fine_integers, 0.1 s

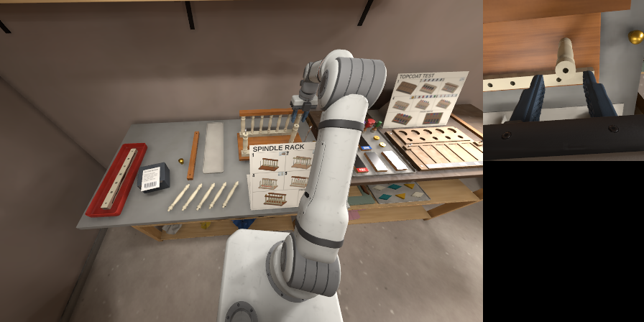R 685 -78 198, 0 1 -100, 15 -99 -1, 42. Base. Camera -1 155 707, 62 5 -79, 8 -100 0
68492,-7775,19785,-31256,-2348,54,4166,0,0,0

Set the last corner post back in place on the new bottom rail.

68622,-7962,18954,-31287,-2358,-32,4166,3,0,-1
